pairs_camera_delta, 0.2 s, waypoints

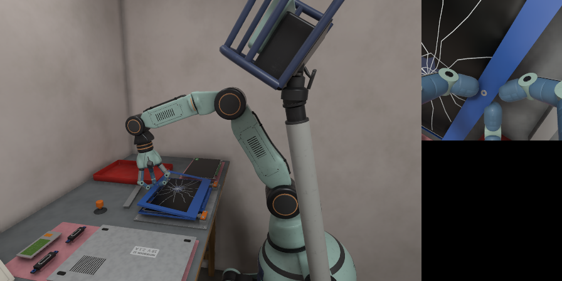R -215 181 891, 19 96 22, -96 15 22, 20, tips 0 -22 133, 13 9 131, -13 9 131. Base. Camera 435, 2 -97 -26

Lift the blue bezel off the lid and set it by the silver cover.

position x=+4 y=-32 z=-9 rotation rx=+0.1 ry=+0.6 rz=-2.2 grip=-17 thumb thumb_x=+0 thumb_y=+4 thumb_z=-2 index index_x=-2 index_y=-2 index_z=-1 middle middle_x=+2 middle_y=-2 middle_z=-1
